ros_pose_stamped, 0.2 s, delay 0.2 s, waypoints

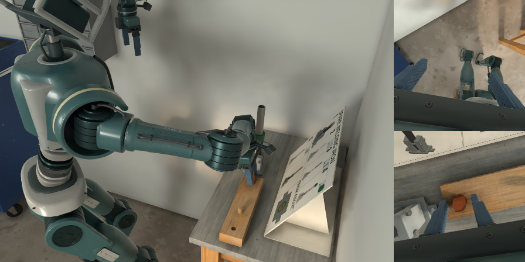R 529 -241 59, 13 -16 -98, -77 -63 0, 42. L 320 266 396, 0 0 -100, 0 -100 0, 110. Base. Camera -70 -976 894, 38 73 -57, 88 -48 -1
right_pose: {position: {x: 0.5292, y: -0.2407, z: 0.0586}, orientation: {x: 0.899, y: -0.426, z: 0.092, w: 0.044}}
right_gripper: {position: 0.0415}
left_pose: {position: {x: 0.3204, y: 0.2661, z: 0.3962}, orientation: {x: 1.000, y: 0.000, z: 0.000, w: 0.000}}
left_gripper: {position: 0.1100}
base: {forward: 0.0000, left: 0.0000, turn_left: 0.000}

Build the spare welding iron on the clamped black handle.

right_pose: {position: {x: 0.5279, y: -0.2414, z: 0.0566}, orientation: {x: 0.900, y: -0.423, z: 0.095, w: 0.041}}
right_gripper: {position: 0.0015}
left_pose: {position: {x: 0.3203, y: 0.2662, z: 0.3962}, orientation: {x: 1.000, y: 0.000, z: 0.000, w: 0.000}}
base: {forward: 0.0000, left: 0.0000, turn_left: -0.001}
